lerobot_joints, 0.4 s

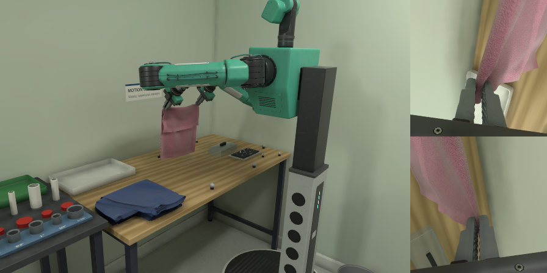R joints 49 20 -53 111 19 -100 -32, 634 -73 373, 64 -2 -77, 77 -3 64, 4. L joints 85 47 -96 116 44 -70 -14, 644 189 378, 64 -3 -77, -77 3 -64, 9. Torso joints 851. Base. Camera -605 1373 702, 61 -75 -27, -77 -64 3
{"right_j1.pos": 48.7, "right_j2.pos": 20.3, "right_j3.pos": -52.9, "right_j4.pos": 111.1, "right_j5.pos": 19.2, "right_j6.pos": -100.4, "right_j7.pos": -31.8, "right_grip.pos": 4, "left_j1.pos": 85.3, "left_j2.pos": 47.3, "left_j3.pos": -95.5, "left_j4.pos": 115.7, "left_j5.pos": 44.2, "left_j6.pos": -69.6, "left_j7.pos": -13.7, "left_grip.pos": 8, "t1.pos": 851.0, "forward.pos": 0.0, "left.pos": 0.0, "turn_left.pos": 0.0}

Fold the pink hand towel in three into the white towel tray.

{"right_j1.pos": 48.7, "right_j2.pos": 20.3, "right_j3.pos": -52.9, "right_j4.pos": 111.2, "right_j5.pos": 19.0, "right_j6.pos": -100.3, "right_j7.pos": -31.7, "right_grip.pos": 1, "left_j1.pos": 85.3, "left_j2.pos": 47.3, "left_j3.pos": -95.5, "left_j4.pos": 115.7, "left_j5.pos": 44.2, "left_j6.pos": -69.6, "left_j7.pos": -13.7, "left_grip.pos": 5, "t1.pos": 851.0, "forward.pos": 0.0, "left.pos": 0.0, "turn_left.pos": 0.0}
